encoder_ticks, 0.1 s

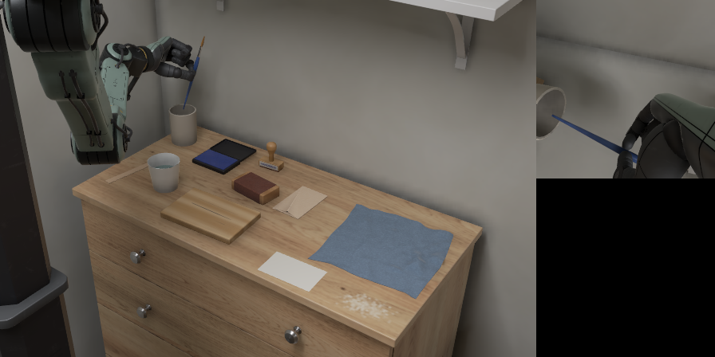R joints -41 29 72 -62 -50 -4, 755 332 214, 69 -59 -42, 70 70 17, 0, tips 22 42 129, 25 65 131, 8 54 76, -14 52 67. Torso joints 761. Camera -540 -822 936, 70 49 -52, 58 -81 1
1584,2381,2863,1343,1479,2005,0,22,42,129,25,65,131,8,54,76,-14,52,67,761

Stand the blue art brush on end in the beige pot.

1578,2382,2805,1302,1497,2098,0,23,47,127,26,59,128,8,53,76,-13,52,67,761
